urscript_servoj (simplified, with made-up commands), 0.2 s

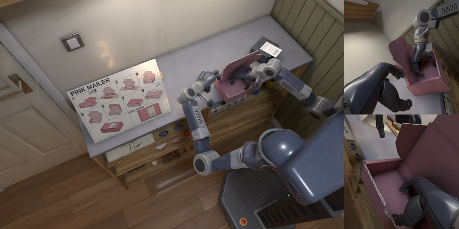R joints 13 29 -39 88 20 -73 -2, 534 -37 857, 1 0 -100, 85 52 1, 62, tips 15 7 124, 24 85 125, 6 84 125, -10 41 65, -22 40 58. L joints 47 42 -53 78 91 -68 -63, 556 127 947, 21 -46 -86, -36 78 -50, 62, tips 15 -7 124, 22 -83 125, 6 -86 125, -10 -40 66, -21 -39 59. Torso joints 591. Base. Camera -21 584 1961, 44 -17 -88, -43 -90 -4
right: servoj([0.2257, 0.5089, -0.6854, 1.5347, 0.3544, -1.2680, -0.0371])
right: rq_move(90)
right: set_thumb([0.015, 0.007, 0.124])
right: set_index([0.024, 0.085, 0.125])
right: set_middle([0.006, 0.084, 0.125])
right: set_ring([-0.010, 0.041, 0.065])
right: set_little([-0.022, 0.040, 0.058])
left: servoj([0.8129, 0.7319, -0.9216, 1.3656, 1.5872, -1.1812, -1.0973])
left: rq_move(90)
left: set_thumb([0.015, -0.007, 0.124])
left: set_index([0.022, -0.083, 0.125])
left: set_middle([0.006, -0.086, 0.125])
left: set_ring([-0.010, -0.040, 0.066])
left: set_little([-0.021, -0.039, 0.059])
set_torso([0.591])
set_base([0.000, 0.000, 0.0000])

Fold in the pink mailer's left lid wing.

right: servoj([0.2276, 0.4944, -0.6912, 1.5117, 0.3485, -1.2496, -0.0467])
right: rq_move(89)
right: set_thumb([0.015, 0.008, 0.124])
right: set_index([0.024, 0.086, 0.125])
right: set_middle([0.006, 0.085, 0.126])
right: set_little([-0.021, 0.040, 0.058])
left: servoj([0.8609, 0.5979, -0.9787, 1.5563, 1.3887, -1.0331, -0.9101])
left: rq_move(85)
left: set_index([0.026, -0.088, 0.125])
left: set_ring([-0.009, -0.040, 0.066])
set_base([0.000, 0.000, -0.0001])
